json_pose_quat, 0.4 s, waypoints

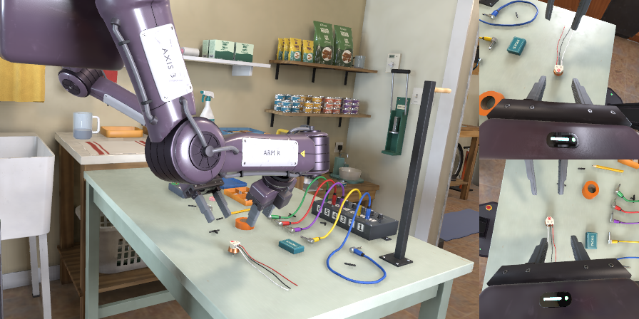R 479 -28 120, 8 50 -86, 94 24 23, 46. L 437 96 85, 21 -69 -69, -95 -30 1, 52. Base. Camera -64 -783 448, 52 83 -20, 85 -51 8
{"right": {"position": [0.479, -0.028, 0.120], "rotation": [0.120, -0.569, -0.779, -0.235], "gripper": 0.046}, "left": {"position": [0.437, 0.096, 0.085], "rotation": [0.235, 0.744, -0.542, 0.313], "gripper": 0.052}, "base": [0.000, 0.000, 0.000]}

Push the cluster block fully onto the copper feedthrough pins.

{"right": {"position": [0.480, -0.028, 0.120]}, "left": {"position": [0.435, 0.101, 0.090], "rotation": [0.234, 0.746, -0.538, 0.314]}}
